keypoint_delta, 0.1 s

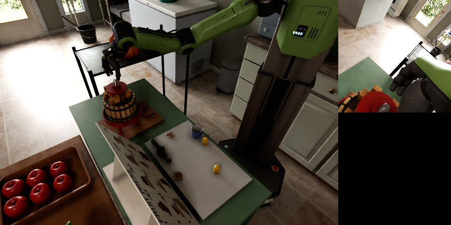R -243 462 732, -1 100 -1, -73 0 69, 43, tips 15 18 124, 23 76 126, 7 76 125, -10 40 66. Base. Camera 771, -1 68 73, 100 2 0

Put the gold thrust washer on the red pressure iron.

R500492500503501497496501503t500499500i499500500m500500500r500500501
